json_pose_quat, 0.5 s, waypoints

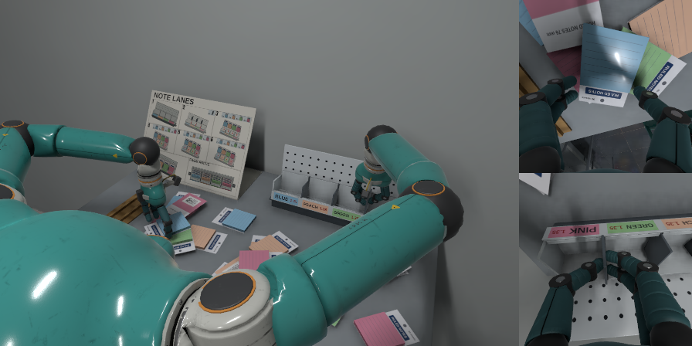R 670 -301 103, 33 5 -94, 0 100 5, 0, tips 0 -9 144, 12 6 146, -12 6 146. L 394 213 41, 0 0 -100, -42 -91 0, 82, tips 0 50 146, 12 -49 147, -12 -49 147. Base. Camera -161 -363 690, 76 36 -54, 43 -90 -1
{"right": {"position": [0.670, -0.301, 0.103], "rotation": [0.168, 0.004, 0.986, 0.024], "gripper": 0.000, "thumb": [0.000, -0.009, 0.144], "index": [0.012, 0.006, 0.146], "middle": [-0.012, 0.006, 0.146]}, "left": {"position": [0.394, 0.213, 0.041], "rotation": [0.002, -0.976, 0.217, 0.000], "gripper": 0.082, "thumb": [0.000, 0.050, 0.146], "index": [0.012, -0.049, 0.147], "middle": [-0.012, -0.049, 0.147]}, "base": [0.000, 0.000, 0.000]}

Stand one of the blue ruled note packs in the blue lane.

{"right": {"position": [0.671, -0.300, 0.103], "rotation": [0.171, 0.005, 0.985, 0.027], "thumb": [0.000, 0.009, 0.135], "index": [0.012, -0.008, 0.139], "middle": [-0.012, -0.009, 0.139]}, "left": {"position": [0.394, 0.213, 0.035]}}
